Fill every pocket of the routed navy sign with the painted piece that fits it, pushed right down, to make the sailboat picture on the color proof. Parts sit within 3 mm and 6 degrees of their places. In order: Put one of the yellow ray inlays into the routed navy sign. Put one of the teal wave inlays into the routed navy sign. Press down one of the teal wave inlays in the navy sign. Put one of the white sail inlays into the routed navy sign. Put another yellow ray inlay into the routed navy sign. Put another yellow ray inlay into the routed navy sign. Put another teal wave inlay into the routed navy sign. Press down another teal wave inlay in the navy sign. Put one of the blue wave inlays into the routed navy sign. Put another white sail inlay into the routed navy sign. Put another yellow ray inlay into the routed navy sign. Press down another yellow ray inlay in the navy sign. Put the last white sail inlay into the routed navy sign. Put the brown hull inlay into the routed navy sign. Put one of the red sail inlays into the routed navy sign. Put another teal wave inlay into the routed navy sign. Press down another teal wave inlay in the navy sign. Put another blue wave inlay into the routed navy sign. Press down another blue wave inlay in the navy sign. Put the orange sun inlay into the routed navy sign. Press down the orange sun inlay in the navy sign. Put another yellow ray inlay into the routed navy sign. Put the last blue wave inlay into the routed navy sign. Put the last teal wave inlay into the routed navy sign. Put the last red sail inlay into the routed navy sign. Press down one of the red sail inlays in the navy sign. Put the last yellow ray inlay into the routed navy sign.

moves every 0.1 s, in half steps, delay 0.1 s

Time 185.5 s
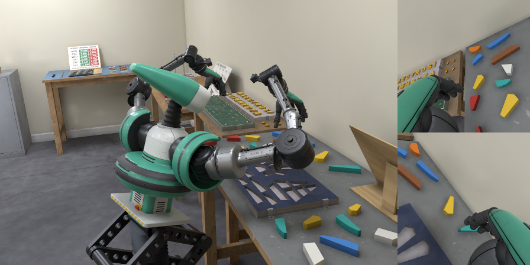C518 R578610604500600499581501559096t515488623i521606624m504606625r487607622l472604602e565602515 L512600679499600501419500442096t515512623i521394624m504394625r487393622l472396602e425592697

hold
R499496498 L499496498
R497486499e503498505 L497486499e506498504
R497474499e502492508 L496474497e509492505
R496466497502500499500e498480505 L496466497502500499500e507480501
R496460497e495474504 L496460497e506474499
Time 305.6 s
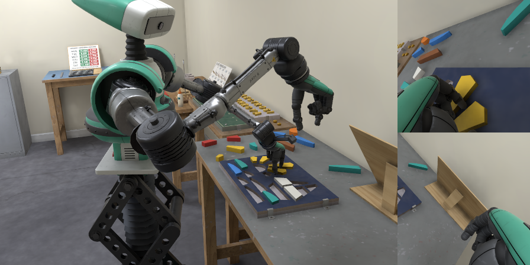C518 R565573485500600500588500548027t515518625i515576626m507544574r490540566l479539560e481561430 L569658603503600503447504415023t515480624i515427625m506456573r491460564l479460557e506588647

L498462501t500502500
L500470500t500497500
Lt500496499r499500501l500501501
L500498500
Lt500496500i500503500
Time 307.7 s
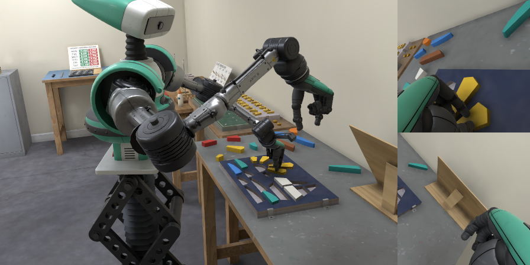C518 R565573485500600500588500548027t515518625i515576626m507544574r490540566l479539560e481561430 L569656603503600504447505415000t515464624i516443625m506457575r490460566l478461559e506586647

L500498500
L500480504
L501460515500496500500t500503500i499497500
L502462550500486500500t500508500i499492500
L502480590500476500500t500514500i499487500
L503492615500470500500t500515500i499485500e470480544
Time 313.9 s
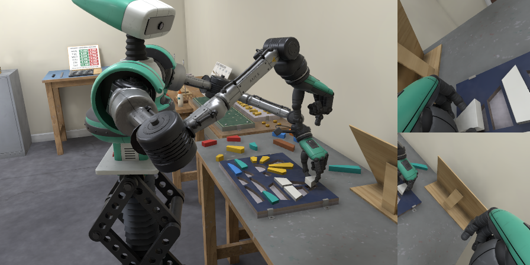C518 R565573485500600500588500548027t515518625i515576626m507544574r490540566l479539560e481561430 L593653569501600498452502588017t515475624i515431625m507457569r490459562l479460556e515581636

hold
hold
L502504499
L502508499500498500500
L499510498
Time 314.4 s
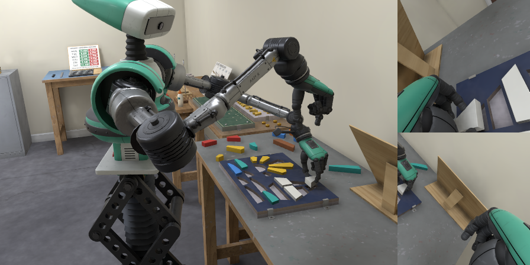C518 R565573485500600500588500548027t515518625i515576626m507544574r490540566l479539560e481561430 L593653569502600498452503588017t515475624i515431625m507457569r490459562l479460556e515582636

L497510499
L500512500
L500512500
L500510500
L500510500
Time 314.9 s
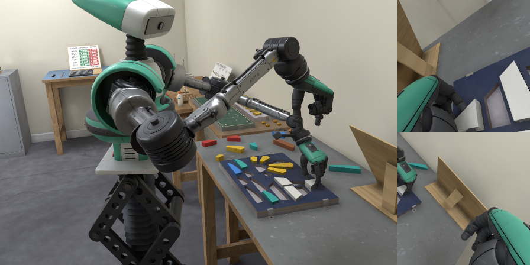C518 R565573485500600500588500548027t515518625i515576626m507544574r490540566l479539560e481561430 L593657569502600498451503587016t515475624i515431625m507457569r490459562l479460556e515583635

L500512500
L500512500
L500510500
Lt500498500
hold
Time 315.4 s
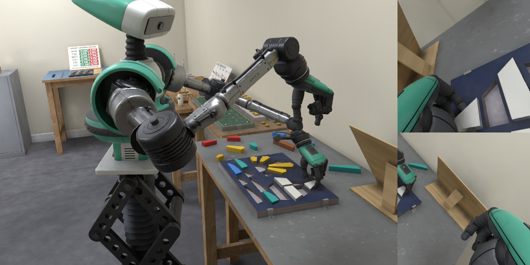C518 R565573485500600500588500548027t515518625i515576626m507544574r490540566l479539560e481561430 L593659569502600498451503587016t515475624i515432625m507457569r490459562l479460556e515585634

hold
L500500500
hold
Lt500497500
hold
L500500500
Li500503500
hold
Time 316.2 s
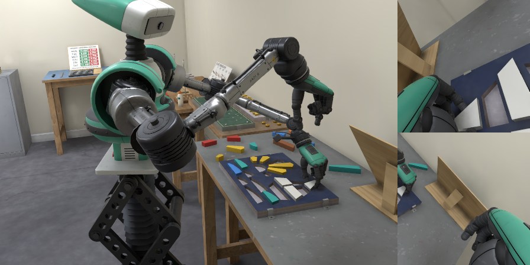C518 R565573485500600500588500548027t515518625i515576626m507544574r490540566l479539560e481561430 L593659569502600498451502587016t515475624i515432625m507457569r490459562l479460556e515584634

hold
L500500500t500496500i501504499
Lt500498500i500502500
Lt500499500i499500500
Lt500501500i500499500
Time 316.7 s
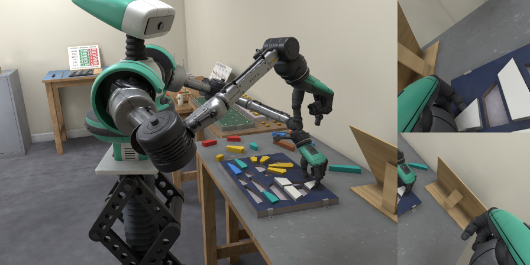C518 R565573485500600500588500548027t515518625i515576626m507544574r490540566l479539560e481561430 L593658569502600498451503587016t515475625i515432626m507457569r490459562l479460556e515584634

Lt500502500i500498500
Lt500503500i500498500
Lt500504500i500497500
Lt500506500i500496500m500500502r500500502l500500501
Lt500507500l500500502
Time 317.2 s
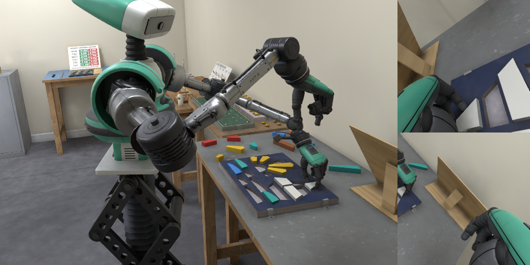C518 R565573485500600500588500548027t515518625i515576626m507544574r490540566l479539560e481561430 L593658569502600498451503587020t515477624i515428626m507457569r490459562l479460556e515584634

Lm500500504r500501503
Lt500502500r500500502l500500502
L500490500t500499500m500500503r500500502
L500472500
L500466500l501501501
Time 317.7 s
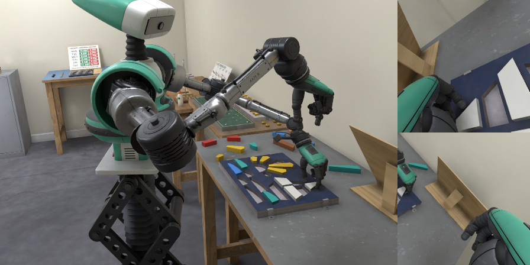C518 R565573485500600500588500548027t515518625i515576626m507544574r490540566l479539560e481561430 L593658569502600498451503587026t515482624i515426626m507457573r490459565l478460558e515584634

hold
L500496500
Lt500498500i500503500
Lt500492500i500509500
Lt500488500i500513500
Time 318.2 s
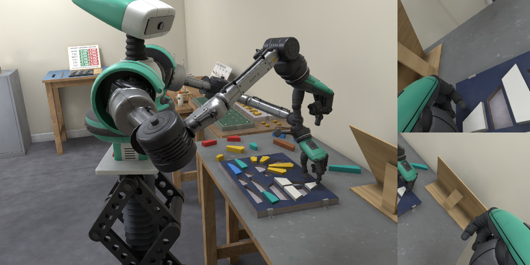C518 R565573485500600500588500548027t515518625i515576626m507544574r490540566l479539560e481561430 L593654569502600498451503587021t515479624i515429626m507457574r490459566l479461559e515582636

Lt500489500i501512500
Lt500491500
Lt500497500
Lt500497500
Lt500497499i500504499m500500499r500500499
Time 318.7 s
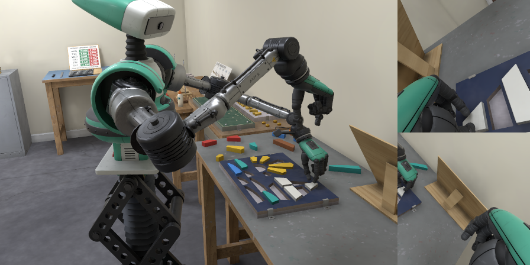C518 R565573485500600500588500548027t515518625i515576626m507544574r490540566l479539560e481561430 L593654569502600498451503587004t515467624i516441626m507457574r490459566l479461559e515582636

Lt500498500i499500500m500499500r500501500
L498506501i500499500
L498514501i500498500r500500501
L500514500
L500510500
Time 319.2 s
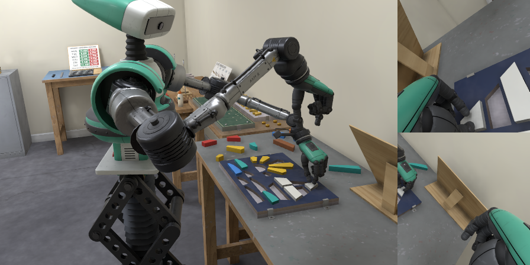C518 R565573485500600500588500548027t515518625i515576626m507544574r490540566l479539560e481561430 L593656569502600498451503587002t515465624i516441625m507456574r490460566l479461559e515584635

hold
L500502500
hold
hold
L499480503
L499460512500496500500t500503500i499496501
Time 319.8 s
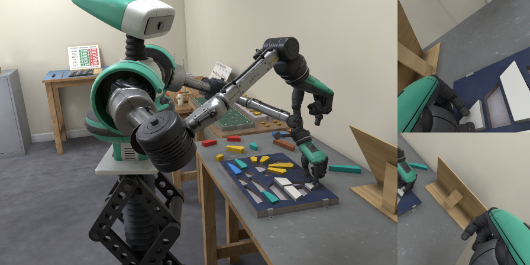C518 R565573485500600500588500548027t515518625i515576626m507544574r490540566l479539560e481561430 L593655569502600498451503587002t515466625i516441625m507456574r490460566l479461559e515583635

L501460548500480500500t500509500i499491500
L498476588501466502500t500514500i499487500e471470568
L497488613500458500500t500512500i499488500e463472574
L499496621500454500500i500493500e456478569
L500500623500454500500i500497500e456482560
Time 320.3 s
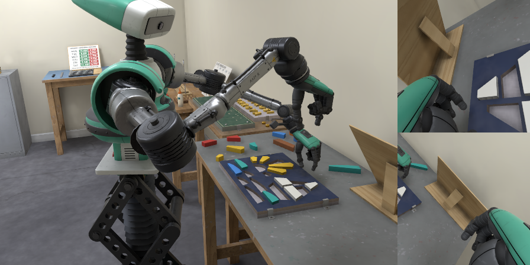C518 R565573485500600500588500548027t515518625i515576626m507544574r490540566l479539560e481561430 L593649589503600499430503572022t515479625i515427626m507456574r490460566l479461559e510577649

L500500623498454501500e457482552
L499500621500452500500
L499500621501452502500
L497500622501454502500
L498500623500454500500
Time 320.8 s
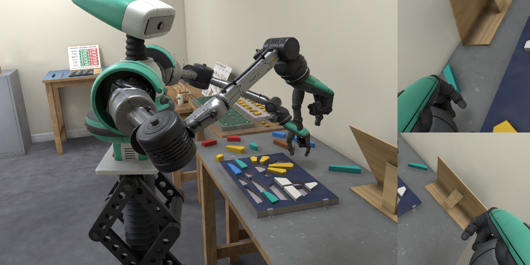C518 R565573485500600500588500548027t515518625i515576626m507544574r490540566l479539560e481561430 L593649625502600500405502530025t515480625i515426626m507456574r490460566l479461559e496573664

L500500623500452500500
L500500623500452500500
L499500621500454500500e484490512
L499500621500454500500
L500498623502454499500
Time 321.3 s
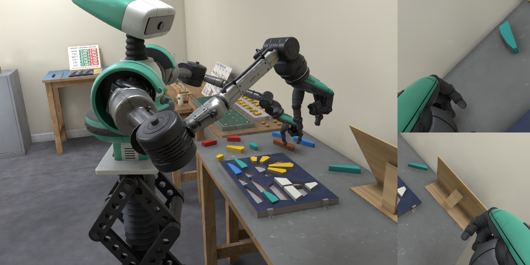C518 R565573485500600500588500548027t515518625i515576626m507544574r490540566l479539560e481561430 L594649659502600500401502486025t515480625i515426626m507456574r490460566l479461559e490571669

L499502621503454501500
L500508609501458502500
L499516589500464500500
L500526554502478499500
L500532522502490499500
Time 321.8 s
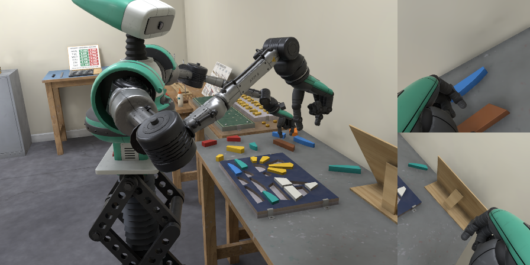C518 R565573485500600500588500548027t515518625i515576626m507544574r490540566l479539560e481561430 L594652685502600501412502453025t515480625i515426626m507456574r490460566l479461559e492573667

L500522504
hold
hold
hold
hold
L502514499
